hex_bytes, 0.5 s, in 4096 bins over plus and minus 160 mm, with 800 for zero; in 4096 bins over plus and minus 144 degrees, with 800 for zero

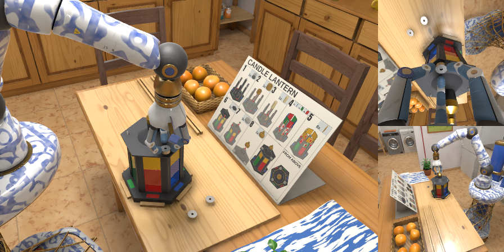R -46 549 630, -6 99 12, -95 -9 30, 27, tips 0 -22 147, 19 11 146, -18 11 146. Base. Camera 763, 2 61 79, 100 -3 0

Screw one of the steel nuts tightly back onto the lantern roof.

80F7F088D800800800F7D8008AE7B37427947978C5789799800800800
